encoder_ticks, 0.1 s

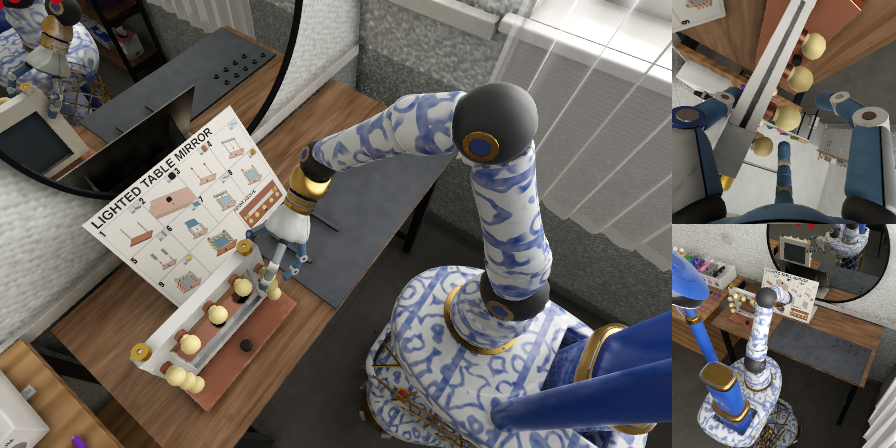R joints 2 21 8 115 58 56 145, 462 219 202, -1 74 -67, -100 -1 0, 87, tips 0 -59 147, 41 24 146, -42 24 146. Torso joints 469. Base. Camera 171 378 905, 30 -41 -86, -80 -60 0
2073,2293,2139,3359,2708,2689,3698,87,0,-59,147,41,24,146,-42,24,146,469,0,0,2048

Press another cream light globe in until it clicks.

2073,2292,2139,3360,2708,2689,3698,77,0,-64,147,31,18,146,-32,18,146,469,0,0,2048
